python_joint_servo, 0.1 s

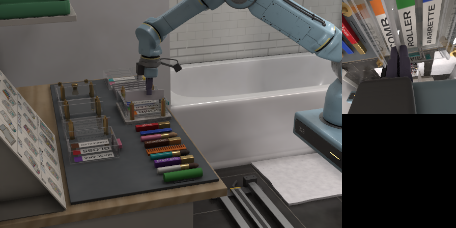R joints 21 52 -17 76 4 61 -59, 614 -308 93, 8 1 -100, -1 -100 -1, 2. Torso joints 506. Base. Camera 966 1194 665, -25 -88 -39, -96 28 -1
arm.servo_j([0.358, 0.899, -0.296, 1.324, 0.066, 1.061, -1.026])
arm.gripper.move(0.002)
torso.move(0.506)
base.move(0.000, 0.000, 0.000)

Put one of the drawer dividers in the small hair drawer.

arm.servo_j([0.349, 0.928, -0.309, 1.293, 0.037, 1.101, -1.020])
arm.gripper.move(0.000)
